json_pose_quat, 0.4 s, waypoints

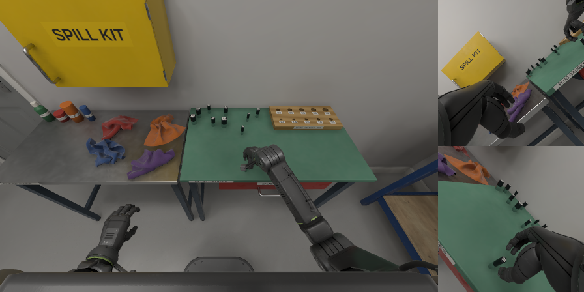R 506 -124 893, 0 0 -100, 98 18 0, 32, tips 13 17 104, 20 61 105, 5 61 105, -8 34 55, -18 33 50. L 264 260 949, 50 0 -87, -87 0 -50, 39, tips 13 -14 105, 18 -66 105, 3 -65 105, -11 -65 102, -23 -67 92. Base. Head 0 52. Camera 127 1 1496, 61 0 -79, 0 -100 0
{"right": {"position": [0.506, -0.124, 0.893], "rotation": [0.000, 0.641, 0.767, 0.003], "gripper": 0.032, "thumb": [0.013, 0.017, 0.104], "index": [0.020, 0.061, 0.105], "middle": [0.005, 0.061, 0.105], "ring": [-0.008, 0.034, 0.055], "little": [-0.018, 0.033, 0.050]}, "left": {"position": [0.264, 0.260, 0.949], "rotation": [0.181, -0.682, 0.685, -0.182], "gripper": 0.039, "thumb": [0.013, -0.014, 0.105], "index": [0.018, -0.066, 0.105], "middle": [0.003, -0.065, 0.105], "ring": [-0.011, -0.065, 0.102], "little": [-0.023, -0.067, 0.092]}, "base": [0.000, 0.000, 0.000], "head": [0.000, 0.908]}

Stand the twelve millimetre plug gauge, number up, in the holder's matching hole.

{"right": {"position": [0.506, -0.124, 0.875], "rotation": [0.001, 0.641, 0.767, 0.004], "gripper": 0.031, "thumb": [0.013, 0.018, 0.104], "index": [0.020, 0.061, 0.106], "middle": [0.005, 0.062, 0.105], "ring": [-0.008, 0.034, 0.056], "little": [-0.017, 0.033, 0.050]}, "left": {"thumb": [0.013, -0.013, 0.105], "middle": [0.003, -0.066, 0.105], "ring": [-0.011, -0.066, 0.102]}, "head": [-0.002, 0.908]}
